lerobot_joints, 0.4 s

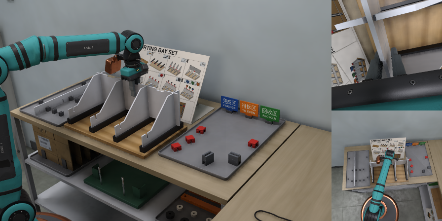R joints 31 -1 98 0 83 -110, 560 -303 139, 0 0 -100, -98 20 0, 18. Base. Camera -789 -1164 827, 79 42 -44, 45 -89 -5
{"j1.pos": 31.3, "j2.pos": -1.4, "j3.pos": 98.2, "j4.pos": 0.0, "j5.pos": 83.1, "j6.pos": -109.8, "grip.pos": 16, "forward.pos": 0.0, "left.pos": 0.0, "turn_left.pos": 0.0}

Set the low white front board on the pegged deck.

{"j1.pos": 31.3, "j2.pos": -1.4, "j3.pos": 95.5, "j4.pos": 0.0, "j5.pos": 85.8, "j6.pos": -109.8, "grip.pos": 16, "forward.pos": 0.1, "left.pos": 0.1, "turn_left.pos": 0.0}
